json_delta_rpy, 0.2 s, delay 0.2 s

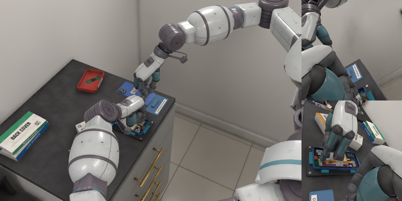R 662 -177 980, 0 0 -100, 58 82 0, 0, tips 21 44 153, 24 72 155, 8 54 93. L 627 -59 944, -11 -30 -95, 5 95 -31, 0, tips 30 -55 100, 26 -59 153, 8 -54 93. Base. Camera 217 628 1911, 32 -60 -73, -88 -47 0

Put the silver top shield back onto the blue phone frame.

{"right": {"grip": 0.63, "thumb": {"thumb_x": 0.9, "thumb_y": -29.9, "thumb_z": -3.0}, "index": {"index_x": -0.2, "index_y": 28.0, "index_z": -3.8}}}
